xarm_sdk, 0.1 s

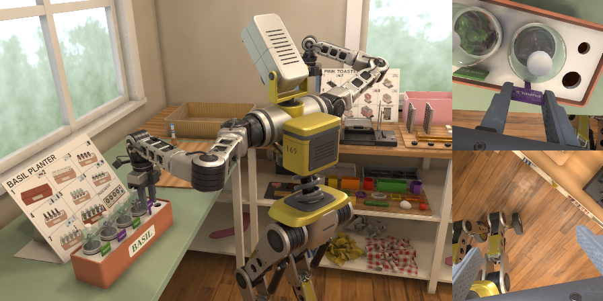R 281 -350 1116, 0 0 -100, 0 -100 0, 110. L 142 509 951, 0 -1 -100, 49 -87 1, 35. Base. Camera -924 927 1583, 76 -52 -39, -58 -81 -6
right.set_servo_cartesian([281.0, -350.1, 1116.4, -179.9, 0.0, 0.0])
right.set_gripper_position(850)
left.set_servo_cartesian([141.5, 508.7, 951.2, 179.6, 0.2, 29.1])
left.set_gripper_position(270)
base.move(0.0, 0.0, 0.0)

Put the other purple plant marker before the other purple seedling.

right.set_servo_cartesian([281.0, -349.9, 1116.4, -179.9, 0.0, 0.0])
left.set_servo_cartesian([143.7, 510.1, 950.3, 179.6, 0.1, 29.1])
left.set_gripper_position(185)
